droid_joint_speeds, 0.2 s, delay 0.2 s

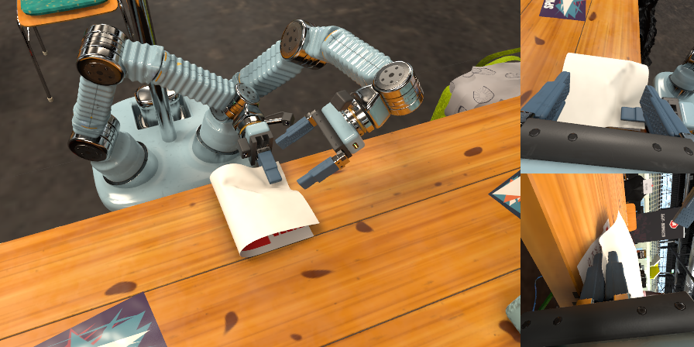R joints -60 35 6 108 -105 73 -147, 469 169 766, 99 0 -15, 15 0 99, 6. L joints 17 24 23 55 29 98 99, 530 183 887, 0 -85 -52, -100 -1 0, 94. Torso joints 199. Camera 991 -56 1490, -59 22 -78, 35 94 0

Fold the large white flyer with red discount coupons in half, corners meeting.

[0.00, 0.00, 0.00, 0.00, 0.00, 0.00, -0.01, 1.00, -0.30, -0.02, 0.03, 0.40, -0.38, -0.46, 0.14, 0.00, -0.002]
